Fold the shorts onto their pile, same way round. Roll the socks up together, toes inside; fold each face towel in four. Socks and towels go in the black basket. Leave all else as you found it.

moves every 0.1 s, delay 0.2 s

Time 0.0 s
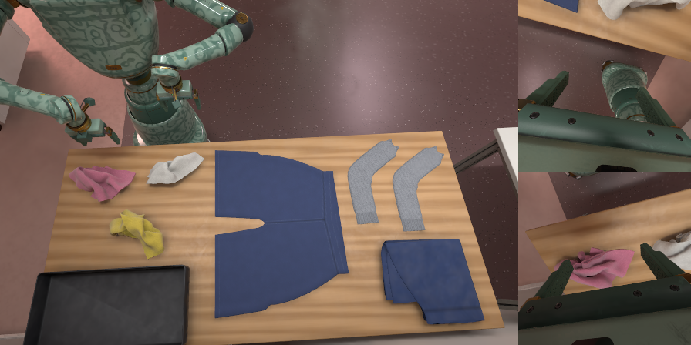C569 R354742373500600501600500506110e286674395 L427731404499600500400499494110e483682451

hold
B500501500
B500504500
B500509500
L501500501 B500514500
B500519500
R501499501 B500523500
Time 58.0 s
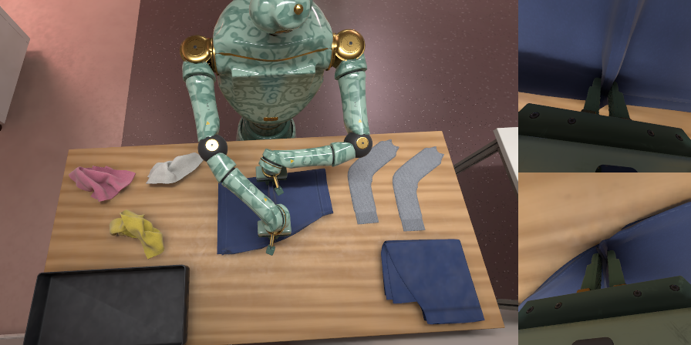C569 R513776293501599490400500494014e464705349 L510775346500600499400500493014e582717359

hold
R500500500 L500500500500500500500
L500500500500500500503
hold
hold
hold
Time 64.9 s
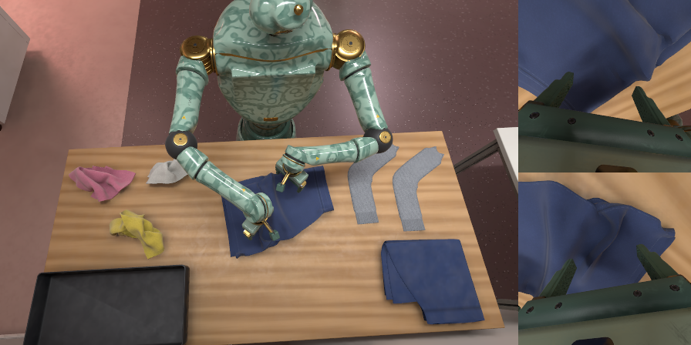C569 R500762300503600495438498422099e442692347 L527762343500600500428500570096e598714363

R484499506501482502500 L525500498500518500500
R483499506501482502503 L526500498500518499505
R482499507501482501500 L527499497500518499500
R481499507501482501500 L527499497500518500500e518505514
R480500507501482501500 L528500498500518500500e518506516
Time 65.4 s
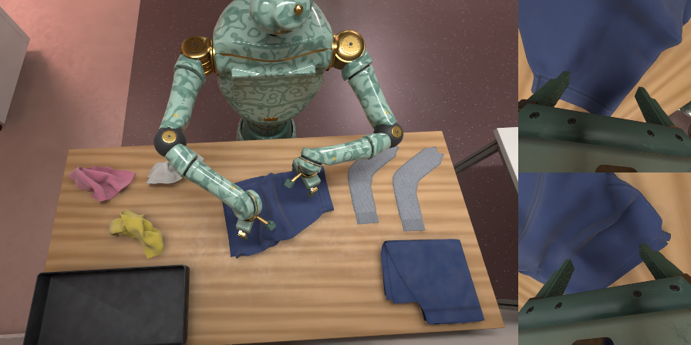C569 R491762303501600498471498404107e434690348 L541762341500600500459500591106e608715368

R480500507501483501503 L529500498500517500504e518503516
R484499505501487501500 L524499498500514500500e514501512
R489499504501491501500 L517500498500510499500
R494500502501495501500 L509500499
L503500500500501500500
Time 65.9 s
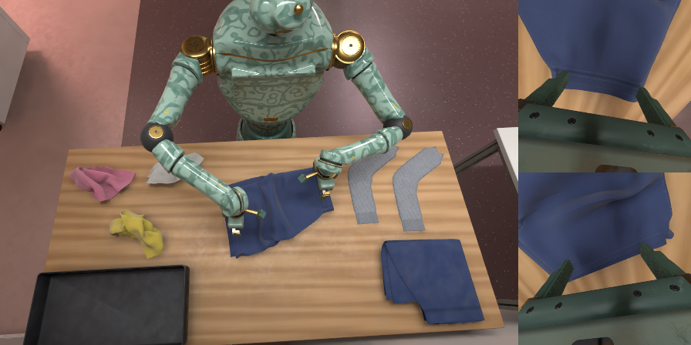C569 R481762307501600499502499400110e425688350 L555762340499600500490500599110e618717376

hold
hold
R500503501 L500502500
R500506501 L500505500
R500510501 L500509501
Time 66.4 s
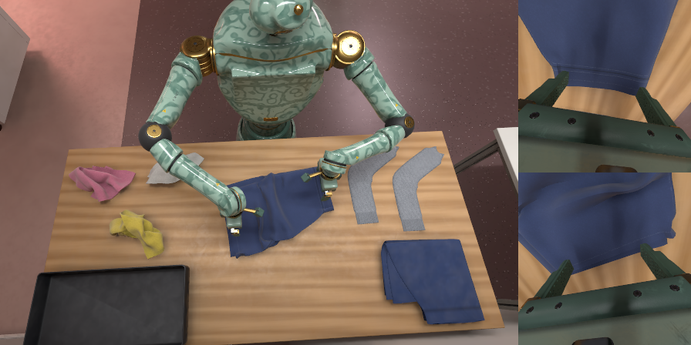C569 R479762307500600500506500400110e424687350 L558762339500600500494500600110e619717377

R500512500 L500511501
R500512500 L500512501
R500512500 L500512500
R500513501 L500513501
R500513501 L500513501
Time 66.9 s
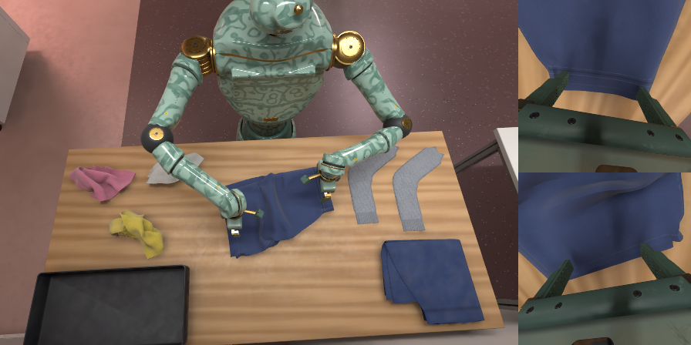C569 R479767307500600500506500400110e425690350 L558767339500600500494500600110e619720379

R500513501 L500513501
R500513500 L500512500
R500510500 L500510500
R500506500 L500506500
R500503500 L500504501
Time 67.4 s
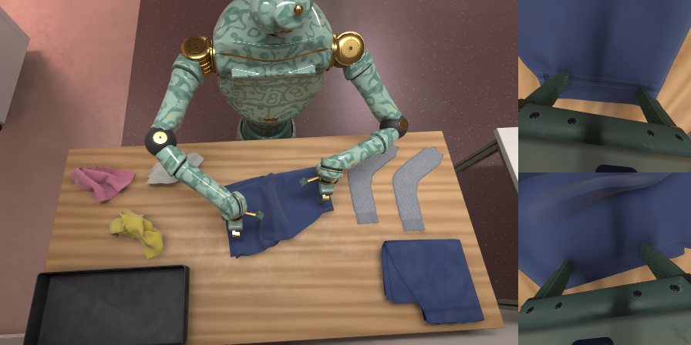C569 R479775307500600500506500400110e426695350 L558774340500600500494500600110e618724381

hold
hold
R497502501500501500500 L501504500
R494502501 L502504499500501500500
R491502501500502500500 L504504499
R488502502500503500500 L505504498501502499500
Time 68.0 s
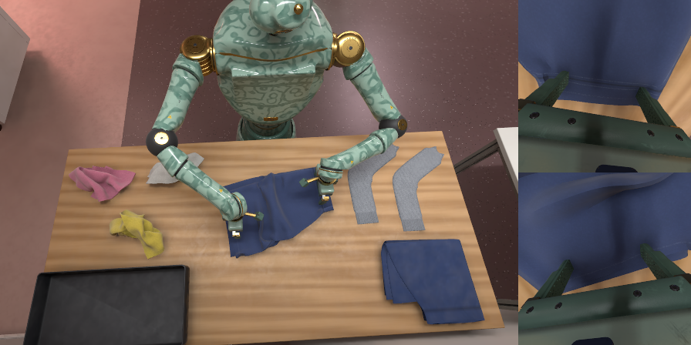C569 R479776307500600500506500400110e426696350 L558775339500600500494500600110e618725381

R487502502499503500500 L506504498501502499500
R487502502500502500500 L506504498500502500500
R488502502500502501500 L506504498
R488502502500503501500 L507504498500502500500
R487502502500503500500 L507504498
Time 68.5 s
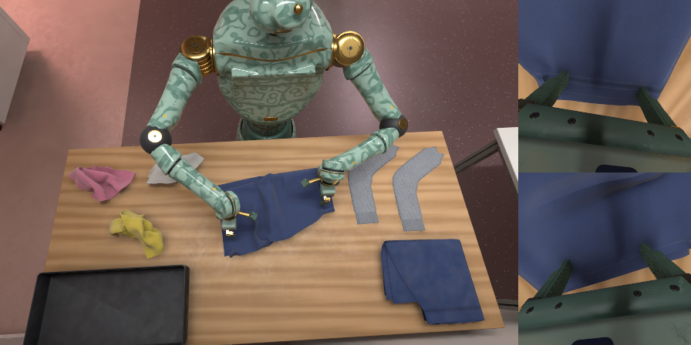C569 R474776308501600500502500400110e422695352 L559775338500600500497500600110e619724381

R487502502500503500500 L507504498501501499500
R487502502 L507504498501502499500
R488502502500502501500 L507504497500502499500
R488502502500503501500 L507504498500501499500
R488502502500503500500 L507504498500501499500
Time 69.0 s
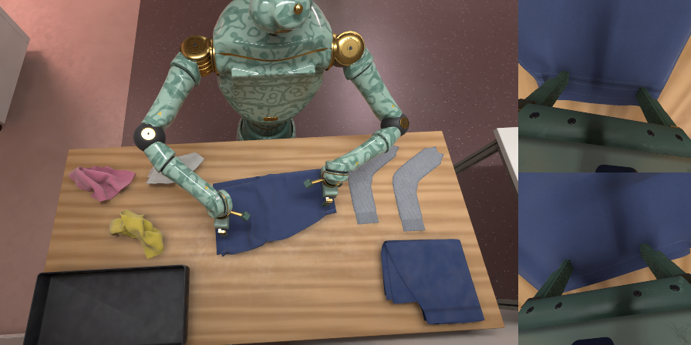C569 R468776309501600500497500400110e417695354 L562775337499600500500500600110e620724382

R489502501500502500500 L506504498
R492502501 L505504499501501499500
R496502501500501501500 L505504499
L504504499500500499500
R498502500
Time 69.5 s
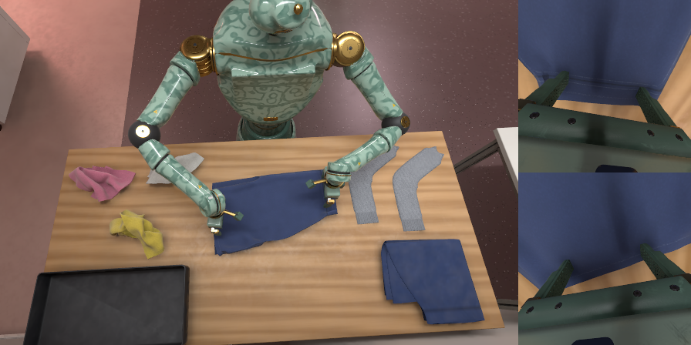C569 R463776310501600500493500400110e413695356 L564775336499600500502500600110e620724383

hold
L503503500
R499498500 L503500500e499502501
R499494500 L503497500
R499489500 L506497500500499499500
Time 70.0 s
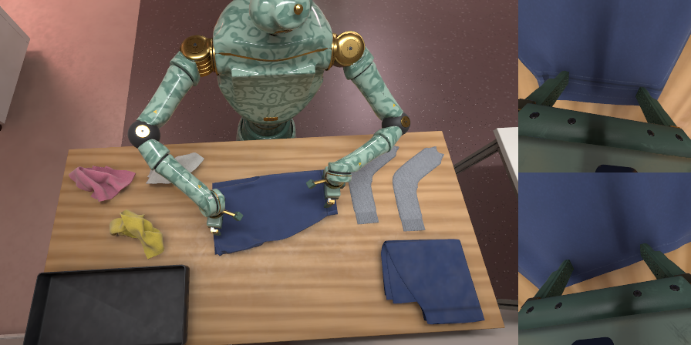C569 R463776310500600500492500400110e413695356 L564775336499600500503500600110e620724383

R501484500500501500500 L509497499500497500500
R505483499500503500500 L511498497500496500500
R507486498500505500497 L512499494500496500500
R509489497500507500500 L508500489500497500500
R510490496500509500497 L504500485500498500500
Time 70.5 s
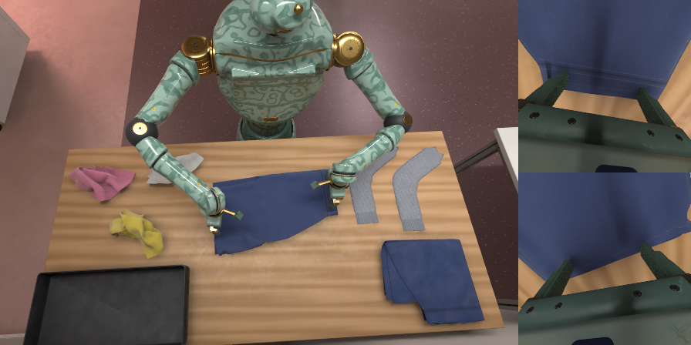C569 R464769309500600500489500401109e412691356 L568774335500600500499500600110e622723384

R511491496500509500500 L501499481
R512492496500510500497 L502499479500499500500
R513494495500510500500 L501500481500498500500
R513495495500510500497 L501500484
R514496495500511500500 L500498491499498500500
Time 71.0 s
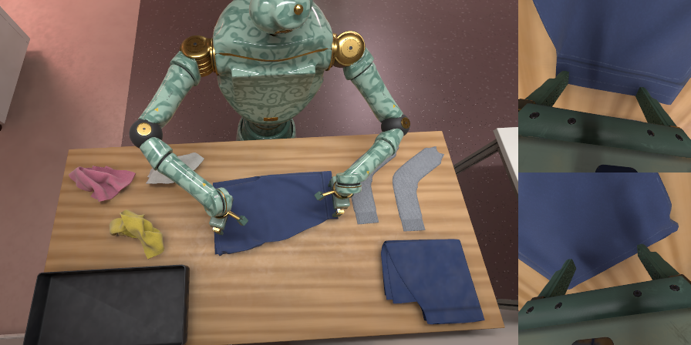C569 R470764307500600500472500404101e417689353 L570774326500600501495499600110e619723381

R514496494499513500497 L500496496499497500500
R514497494499514500500 L499493500499497500500
R515497494500515500497 L498489501500497499500
R515498494500515499500 L497485500500496499500
R515498494500514499500 L497483500500496500500
